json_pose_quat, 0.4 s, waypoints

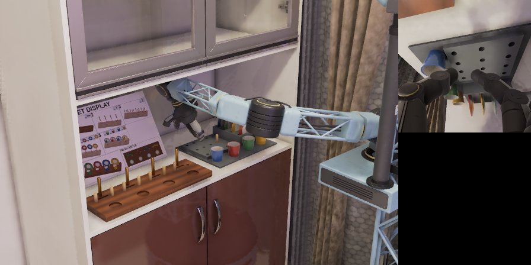R 688 388 111, -3 -47 -88, 98 -17 6, 19, tips 0 -23 176, 30 125 157, 0 20 178, -30 122 159. Camera -949 1700 970, 72 -58 -37, -63 -77 -1
{"arm": {"position": [0.688, 0.388, 0.111], "rotation": [0.176, 0.747, 0.619, -0.166], "gripper": 0.019, "thumb": [0.000, -0.023, 0.176], "index": [0.030, 0.125, 0.157], "middle": [0.000, 0.020, 0.178], "ring": [-0.030, 0.122, 0.159]}}

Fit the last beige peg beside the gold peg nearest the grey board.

{"arm": {"position": [0.735, 0.257, 0.083], "rotation": [0.163, 0.753, 0.620, -0.146], "index": [0.030, 0.124, 0.157], "middle": [0.000, 0.020, 0.179], "ring": [-0.030, 0.125, 0.156]}}
